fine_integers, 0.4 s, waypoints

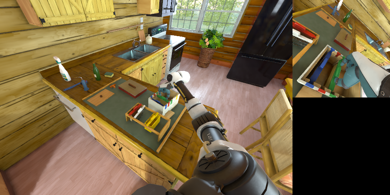R 518 -551 967, -1 -1 -100, 99 16 -1, 28, tips 15 17 124, 15 77 125, 6 43 74, -10 40 66, -21 39 60. Base. Head -36 40. Camera 65 -57 1518, 61 -45 -65, -59 -81 0
51775,-55100,96696,-20325,-23889,182,2815,1458,1698,12443,1458,7684,12546,641,4341,7383,-988,4043,6582,-2122,3907,5972,0,0,0,-6313,6993

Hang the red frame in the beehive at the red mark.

52225,-51117,99842,-23078,-21245,52,2856,1458,1598,12443,1461,7735,12542,641,4349,7380,-994,4047,6578,-2160,3960,5918,4,1,0,-6296,6993
